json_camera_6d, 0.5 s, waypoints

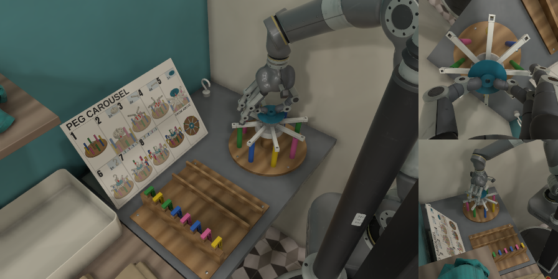R 195 -89 1053, 3 70 71, -100 8 -3, 21, tips 0 -25 158, 30 95 176, 0 20 161, -30 95 176. Base. Camera 847, -4 -70 -71
{"arm": {"position": [0.195, -0.089, 1.053], "rotation": [0.077, 0.709, -0.701, -0.997, 0.075, -0.034], "gripper": 0.021, "thumb": [0.000, -0.025, 0.158], "index": [0.030, 0.095, 0.176], "middle": [0.000, 0.020, 0.161], "ring": [-0.030, 0.095, 0.176]}, "base": [0.000, 0.000, 0.000]}

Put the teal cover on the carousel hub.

{"arm": {"position": [0.196, -0.080, 1.062], "rotation": [0.077, 0.709, -0.701, -0.997, 0.050, -0.058], "gripper": 0.007, "thumb": [0.000, -0.017, 0.155], "index": [0.030, 0.095, 0.176], "middle": [0.000, 0.008, 0.154], "ring": [-0.030, 0.094, 0.176]}, "base": [0.001, 0.000, 0.000]}
